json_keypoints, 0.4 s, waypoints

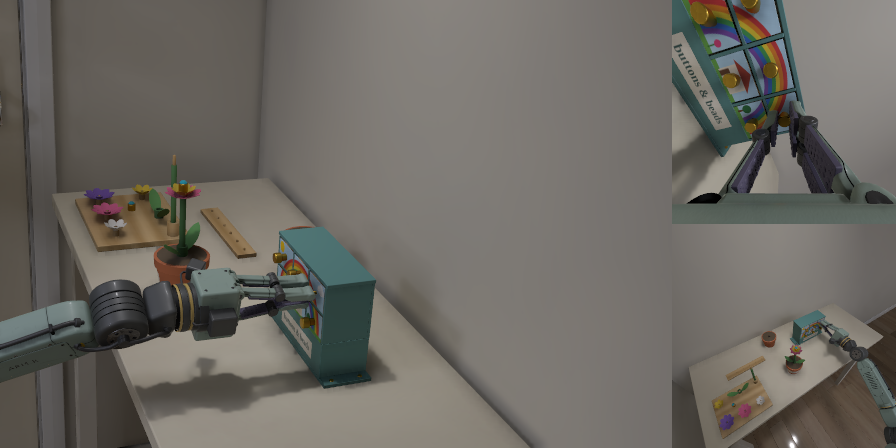R 930 -279 125, 97 23 -1, 7 -25 97, 13. Base. Camera 734 -1470 746, 18 90 -39, 98 -17 8
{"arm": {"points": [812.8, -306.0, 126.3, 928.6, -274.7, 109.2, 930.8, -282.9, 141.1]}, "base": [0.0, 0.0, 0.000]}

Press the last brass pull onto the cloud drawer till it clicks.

{"arm": {"points": [815.6, -302.8, 129.3, 931.6, -272.3, 118.4, 933.0, -277.3, 137.8]}, "base": [0.1, 0.1, 0.001]}
